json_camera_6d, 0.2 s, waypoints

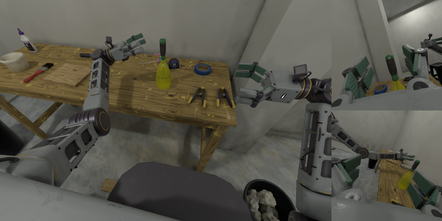R 223 -90 432, -95 -17 25, 29 -76 58, 112. L -121 -325 661, 93 -23 -27, -1 75 -66, 80. Camera 1311, 0 -67 -75
{"right": {"position": [0.223, -0.090, 0.432], "rotation": [-0.090, -0.625, -0.775, 0.285, -0.762, 0.581], "gripper": 0.112}, "left": {"position": [-0.121, -0.325, 0.661], "rotation": [-0.359, -0.623, -0.695, -0.008, 0.747, -0.665], "gripper": 0.080}}

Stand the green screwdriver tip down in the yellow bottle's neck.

{"right": {"position": [0.223, -0.090, 0.433], "rotation": [-0.090, -0.625, -0.776, 0.285, -0.762, 0.581], "gripper": 0.112}, "left": {"position": [-0.140, -0.330, 0.656], "rotation": [-0.359, -0.623, -0.695, -0.009, 0.747, -0.665], "gripper": 0.080}}
